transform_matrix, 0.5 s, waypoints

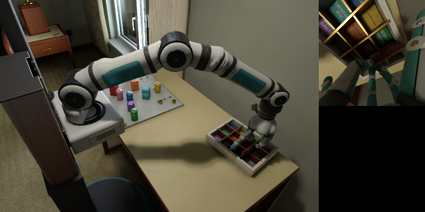R 636 -385 87, -4 -2 -100, 8 -100 2, 4, tips 0 -6 146, 118 -38 124, 7 11 146, -7 10 146, -112 -36 129. Base. Camera -45 -661 799, 43 64 -64, 83 -55 0
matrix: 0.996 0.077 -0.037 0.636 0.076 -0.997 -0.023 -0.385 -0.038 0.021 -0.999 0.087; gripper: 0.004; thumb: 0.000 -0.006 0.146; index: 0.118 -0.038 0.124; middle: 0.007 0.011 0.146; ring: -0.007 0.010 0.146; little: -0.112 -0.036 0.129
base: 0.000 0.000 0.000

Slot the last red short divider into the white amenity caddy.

matrix: 0.996 0.078 -0.035 0.636 0.076 -0.996 -0.043 -0.384 -0.039 0.040 -0.998 0.084; gripper: 0.000; thumb: 0.000 0.005 0.139; index: 0.119 -0.038 0.123; middle: 0.003 0.004 0.142; ring: -0.002 0.002 0.141; little: -0.111 -0.036 0.130
